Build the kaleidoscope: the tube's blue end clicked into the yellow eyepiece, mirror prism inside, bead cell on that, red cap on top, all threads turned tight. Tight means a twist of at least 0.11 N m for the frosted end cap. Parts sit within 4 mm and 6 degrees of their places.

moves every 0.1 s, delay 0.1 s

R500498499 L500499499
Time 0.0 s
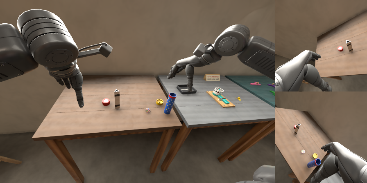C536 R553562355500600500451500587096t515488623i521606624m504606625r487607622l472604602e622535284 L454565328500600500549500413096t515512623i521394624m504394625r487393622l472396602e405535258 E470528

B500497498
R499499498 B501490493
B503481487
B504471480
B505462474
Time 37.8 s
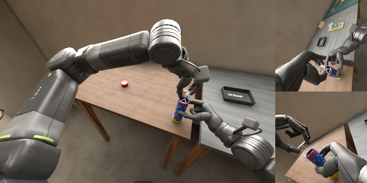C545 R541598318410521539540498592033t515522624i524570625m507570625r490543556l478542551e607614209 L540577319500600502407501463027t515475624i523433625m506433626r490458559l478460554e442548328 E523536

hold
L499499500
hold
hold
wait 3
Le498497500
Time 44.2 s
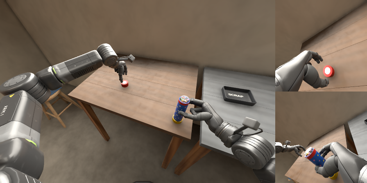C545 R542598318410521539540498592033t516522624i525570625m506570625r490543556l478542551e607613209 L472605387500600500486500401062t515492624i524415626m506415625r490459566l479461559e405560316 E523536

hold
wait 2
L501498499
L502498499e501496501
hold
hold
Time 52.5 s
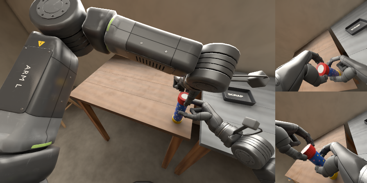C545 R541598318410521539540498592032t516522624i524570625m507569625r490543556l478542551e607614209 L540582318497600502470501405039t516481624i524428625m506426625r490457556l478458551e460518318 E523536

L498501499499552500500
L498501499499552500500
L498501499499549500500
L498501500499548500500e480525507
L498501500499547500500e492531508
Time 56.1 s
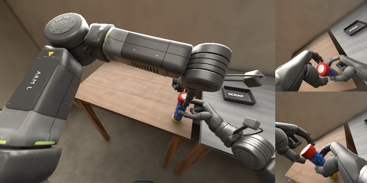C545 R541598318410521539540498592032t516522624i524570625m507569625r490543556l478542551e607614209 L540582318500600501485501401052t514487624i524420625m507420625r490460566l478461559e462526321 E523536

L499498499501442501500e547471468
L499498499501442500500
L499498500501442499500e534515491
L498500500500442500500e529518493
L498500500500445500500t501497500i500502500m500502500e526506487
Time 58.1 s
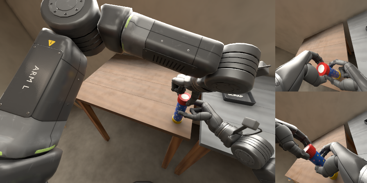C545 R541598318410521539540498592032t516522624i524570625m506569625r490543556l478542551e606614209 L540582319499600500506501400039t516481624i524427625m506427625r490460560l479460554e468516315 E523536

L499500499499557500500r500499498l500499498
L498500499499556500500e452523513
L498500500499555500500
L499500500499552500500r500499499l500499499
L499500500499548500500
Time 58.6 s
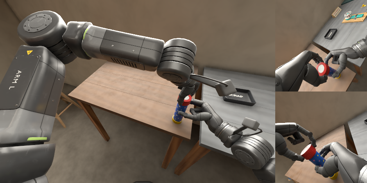C545 R541598318410521539540498592032t516522624i524569625m506569625r490543556l478542551e607614209 L540582318499600502421500439039t515480624i524426625m506427625r490459557l478459552e444526322 E523536

Rt499520495i499491498m500492497 L499500500499546500500
L499500500498546501500e498535509
L500500500498546501500e510548511
L499500500499548501500
L499500500499552501500
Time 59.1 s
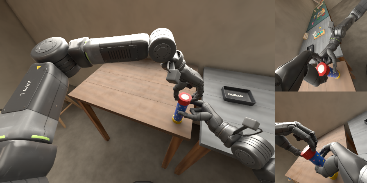C545 R541598318410521539540498592032t516522624i524570625m506569625r490543556l478542551e607614209 L540582318499600501401499514039t515480624i524427625m506427625r490458556l478458551e440542327 E523536

L499500499499555501500
L499500499499556500500
L499500499500543500500
L499500499500522500500
hold
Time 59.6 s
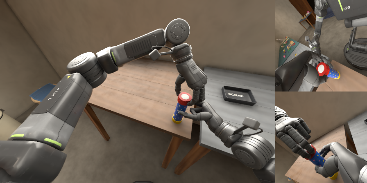C545 R541598318410521539540498592032t516522624i524570625m506569625r490543556l478542551e606614209 L540582318500600500447500585039t515480624i524427625m506427625r490458556l478458551e457552327 E523536

hold
hold
L500500500501498500500t500488498i500506499m500506498r500499500
L499500500501496500500t500497500i500501500m500502500r500499500
L499499500501496500500t500501500i500499500m500499500r500501500
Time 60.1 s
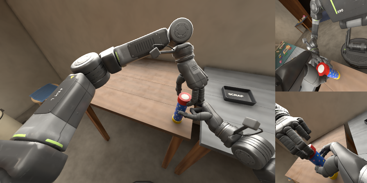C545 R541598318410521539540498592032t516522624i524570625m506569625r490543556l478542551e607614209 L540582318500600500450500587039t515481624i524427625m507427625r490458556l478458551e458552327 E523536

L499499500500492500500t500501500i499498500m500499500r500501500e492496500
L499499500500475500500t500502500i500498500m500498500
L499499499500456500500t501502500i500498500m500498500
L498499499501447500500t501504500i500495500m500495500r500501502l500501501e458487500
L499498499501445499500i500496500m500495500r500503503l501502505
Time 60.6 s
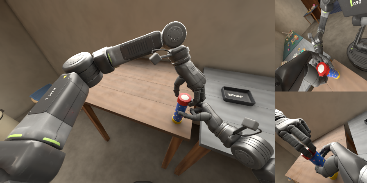C545 R541598318410521539540498592032t516522624i524570625m506569625r490543556l478542551e607614209 L540583319499600501425498566045t514484624i524424625m507424625r490458556l478458551e450551328 E523536

L499498499501447499500m500497500r500501506l500501503
L500499498500450498500r500500504l501502503
L500498499500451499500r500500503l501502503e495472495
L500498499500451499500r500500502e507480497
L500499499500449499500r500500502e518488499
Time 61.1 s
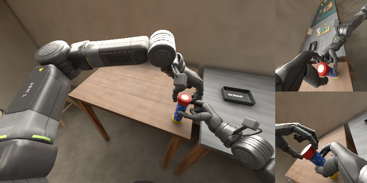C545 R541598318410521539540498592032t516522624i524570625m506569625r490543556l478542551e607614209 L540583318499600501401499484052t515487624i524420625m507419625r490460562l479461556e439540326 E523536

L500499499500446499500r500500502l500500502
L500499500500443499500r500500502
L500498500501441500500e550473490
L500499499501441500500l500499501
L500498499501441500500e553479483
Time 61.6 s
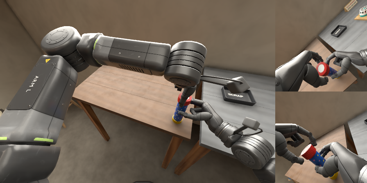C545 R541598318410521539540498592032t516522624i524570625m506569625r490543556l478542551e607614209 L540582318500600500453500412052t515487624i524420625m507419625r491460565l479462559e453531324 E523536

L499500499500442501500e552474477
L499499499500442501500e550466469
L499499499500442500500e544471468
L500498500501442499500e539500482
L499498500501442499500
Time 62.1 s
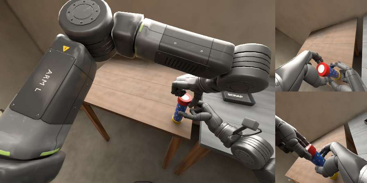C545 R541598318410521539540498592032t516522624i524570625m506570625r490543556l478542551e607614209 L540583319499600500548501412052t515487624i524420625m507419625r490460566l479461560e477518312 E523536

L498501499500443500500e528514491
L498499499500449500500t500496500i500504500m500504500e524500485
L499498499500471500500t500495500i500505500m500505500
L499498499500492500500t500495500i500505500m500505500
L498500500500503500500t500496500i500505500m500505500
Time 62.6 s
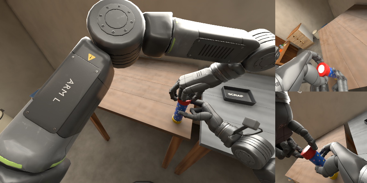C545 R541598318410521539540498592032t516522624i524570625m506570625r490543556l478542551e606614209 L540582318499600501598501479046t515484625i524423625m507423625r490460566l479461560e489521307 E523536

L498499500500504500500t500501500i500505500m500505500
L499499500500504499500i499500500m500505500
L499499500500510500500t500494499i499502499m500502499e497503504
L499500499500529500500t501486498i499505499m500503498r500499498l500500498e488504510
L499500499499546500500t501479496i500509498m500507497r500500497l501500497e479504515
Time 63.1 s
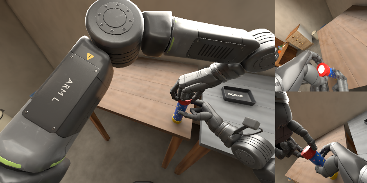C545 R541598318410521539540498592032t516522624i524570625m506570625r490543556l478542551e606614209 L540582318499600501596501471042t515484625i523426625m507428626r490460566l479461560e489521307 E523536

L499499500499555500500e473488509
L499499500500557500500i499510498m499509497r500500497l501499497e469478504
L499499499500558500500r500500497
L499499499500557500500l500500498
L498499500499557500500t501481496m500509498r499500497l500500498
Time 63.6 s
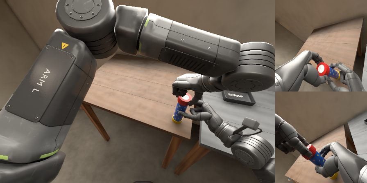C545 R541598318410521539540498592032t516522624i524570625m506570625r490543556l478542551e606614209 L540583319499600501538501408039t515481624i524427625m506428625r491460561l479460555e475516312 E523536

L498500500499557501500
L498500499500557501500r500499497l500499498
L499500499500557500500
L498500499499555500500e454524512
L498500499499554500500t500482496r499499499l500499499
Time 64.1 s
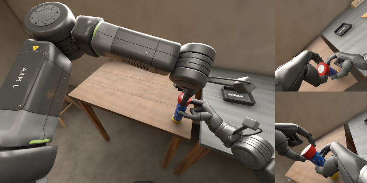C545 R541598318410521539540498592032t516522624i524570625m506570625r490543556l478542551e607614209 L540582318499600501445500417039t516481624i524427625m506428625r490459557l479459552e451522321 E523536

L499500499499551500500
L499500500499548500500
L499500500498546501500r500498499l500500499
L499500500499546501500e502537509
L499500499499546501500e513546510
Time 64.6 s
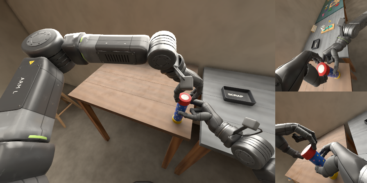C545 R541598318410521539540498592032t516522624i524570625m506569625r490543556l478542551e607614209 L540582318499600502401500488039t515481624i524427625m506427625r490458556l478458551e438535325 E523536

L499500500499549501500
L499500500499553501500
L499500499499556501500
L499500499500554501500
L499500499500537500500
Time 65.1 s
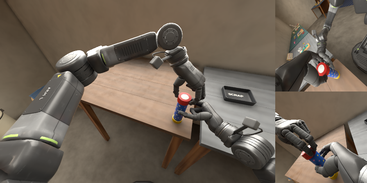C545 R541598318410521539540498592032t516522624i524570625m507569625r490543556l478542551e607614209 L540582318499600501426499567039t515481624i524427625m506427625r490457556l478458551e450551328 E523536

hold
hold
hold
hold
L500500500500498500500t500491499i499505500m500505499
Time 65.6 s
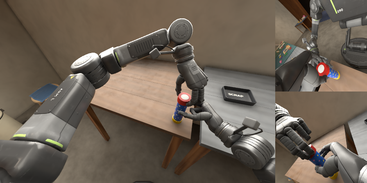C545 R541598318410521539540498592032t516522624i524570625m507570625r490543556l478542551e607614209 L540582318500600500451500587039t515481624i524427625m506427625r490457556l478458551e458553327 E523536

L499500500500497500500t501500500i500501500m500501500
L499499500501496500500t500501500i500499500m500499500e496496500
L499499499501492501500t500501500i500498500m500498500e493495500
L499499499501475500500t500501500i500498500m500498500
L498499500500457500500t500502500i500497500m500498500
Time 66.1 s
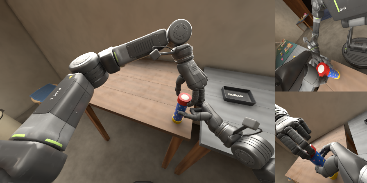C545 R541598318410521539540498592032t516522624i524570625m506570625r490543556l478542551e607614209 L540583318499600501446499584043t514483624i524425625m506425625r490457556l478458551e457552327 E523536

L498498500500446499500t501504500i500496500m500495500r500502504l500501503e456486500
L499498499500445499500m500495500
L500498498501447499500t500502500i500498500m500497500r500502507l501502506
L500499498501450499500l501500503
L500498499500452499500i500499500r500500504l500500503
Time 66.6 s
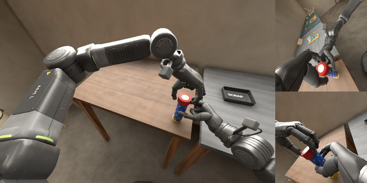C545 R541598318410521539540498592032t516522624i524570625m506570625r490543556l478542551e607614209 L540583319498600501401498517052t515487624i524421625m506420625r490459560l478460555e441545327 E523536

L500499499500452499500r500500502l500500502e506485498
L500499500500450499500r500500502
L500499499501447499500
L500498499501444499500r500500501l501500501
Rt498520495m499492498 L500499499501442500500e548478492
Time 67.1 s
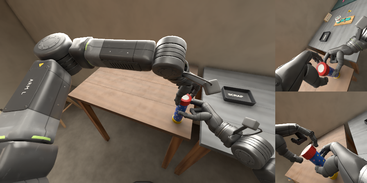C545 R541598318410521539540498592032t516522624i524570625m506570625r490543556l478542551e607614209 L540583318499600500422500438052t515487624i524420625m506420625r490459565l478460558e445536325 E523536

L500499500500441500500e552476488
L500498500500441500500l500501501
L500499499500442500500e551475478
Re501499500 L499499499500442501500e550466470
L499499499501442501500e546467466
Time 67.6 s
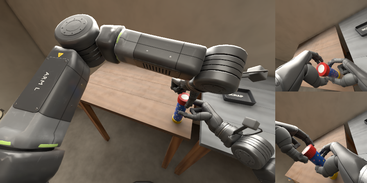C545 R541598318410521539540498592032t515522624i524570625m506570625r490543556l478542551e607614209 L540582318500600500509500400052t515487624i524420625m506420625r490460566l479461559e468525319 E523536

L499498499501442500500e539497481
L499499499501442499500
L498500500500442500500e528516492
L499499500500448500500t500496500i500503500m501504500e525501485
L499498499500468500500t500495500i500505500m501505500
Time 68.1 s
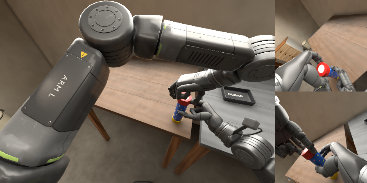C545 R541598318410521539540498592032t515522624i524570625m506570625r490543556l478542551e607614209 L540583318499600501588501452052t515487624i524420625m506420625r490460566l479461560e486522309 E523536

L499498499500489499500t500495500i500505500m500505500
L498499500500502499500t500496500i500505500m500505500
L498500500500504500500t500501500i500505500m500505500
L499499500500504500500i500501500m500505500
L499500499500509500500t500494499i500501499m500502499e499501502
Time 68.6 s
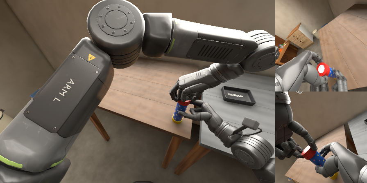C545 R541598318410521539540498592032t515523624i524570625m506570625r490543556l478542551e607614209 L540582319499600501597501476042t515483625i524426625m506427626r490460566l479461560e489521307 E523536

L499500499500527500500t501485498i499504499m500503498r500500498l500499498e489505510
L499500500500545500500t501479496i499508498m500507497r500500497l501500497e480507516
L499499500500555500500i499509499r500500497l501499497e473488509
L499499500500557500500i499510498m500509497r500500497l501499497e470478504
L499499499500557501500r500500497
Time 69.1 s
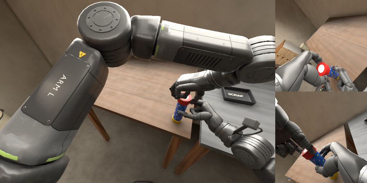C545 R541598318410521539540498592032t515523624i524570625m506570625r490543556l478542551e606614209 L540582318500600501572501431039t515481624i524426625m506427625r490460563l479461557e482521311 E523536

L499499499499557501500r500500497l500500498
L499499500499557500500m500509498r500500497l500500498
L498499500499557500500
L498499499499557500500i499509499r500499497l500499498
L499500499500557500500e449518514
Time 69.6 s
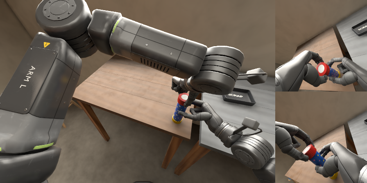C545 R541598318410521539540498592032t515523624i524570625m506570625r490543556l478542551e607613209 L540583319499600500482500402039t515481624i524427625m506428625r490460559l479460553e462518318 E523536

L499500499500556500500
L499500499499555501500i499510498r499499499l500499499
L499500499499551501500
L499500499499548500500
L499500499499546500500
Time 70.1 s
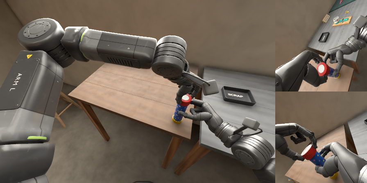C545 R541598318410521539540498592032t515522624i524570625m506570625r490543556l478542551e607613209 L540583318499600502410500456039t515481624i524427625m506427625r490458556l478458551e441529323 E523536

L499500499498546501500e500537509
L500500499498546501500e512546510
L499500500499549501500
L499500499500553501500
L499500499500556501500
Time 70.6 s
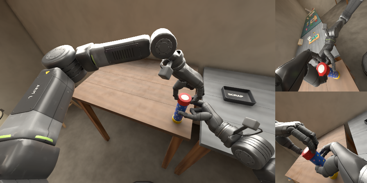C545 R541598318410521539540498592032t515523624i524570625m506570625r490543556l478542551e607613209 L540583318499600501406499533039t515481624i524427625m506427625r490458556l478458551e442547327 E523536

L499500499499555501500
L499500499500538500500
L499500499500518500500
hold
hold
